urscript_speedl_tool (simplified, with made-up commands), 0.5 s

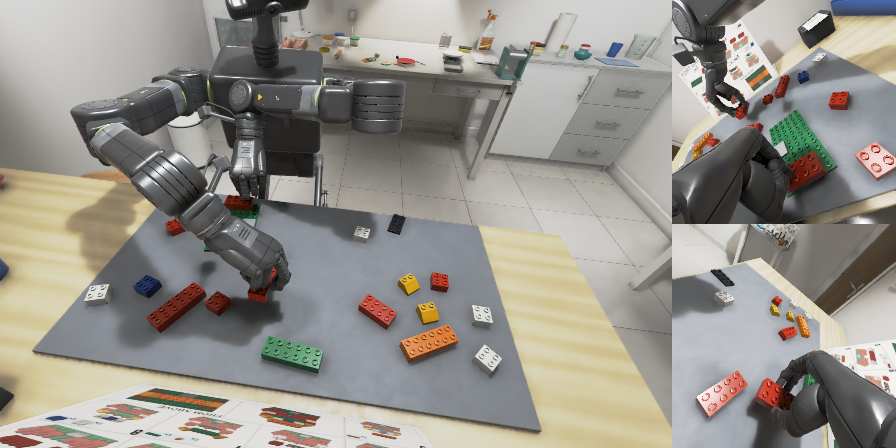R -105 452 343, 0 100 0, 98 0 -21, 27, tips 15 25 125, 23 67 125, 6 67 125, -10 43 56, -22 41 51. L -194 475 602, -1 100 -2, -2 2 100, 0, tips 21 -44 80, 18 -44 123, 6 -43 75, -10 -40 66, -22 -39 60. Base. Camera 525, 4 68 74, 100 -5 0

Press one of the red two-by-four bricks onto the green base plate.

right: speedl(in_tool([0.000, 0.001, 0.000, 0.00, 0.00, 0.00]), a=5)
right: rq_move(222)
right: set_thumb([-0.002, -0.014, 0.002])
right: set_index([0.001, 0.003, 0.003])
right: set_middle([0.000, 0.006, 0.003])
right: set_ring([0.000, 0.000, 0.000])
right: set_little([0.000, 0.000, 0.000])
left: speedl(in_tool([0.000, 0.001, 0.007, 0.00, 0.00, 0.00]), a=5)
left: rq_move(255)
left: set_thumb([0.000, 0.000, 0.000])
left: set_index([-0.001, 0.002, 0.000])
left: set_middle([0.000, 0.000, 0.000])
left: set_ring([0.000, 0.000, 0.000])
left: set_little([0.000, 0.000, 0.000])
set_base([0.000, 0.000, 0.000])
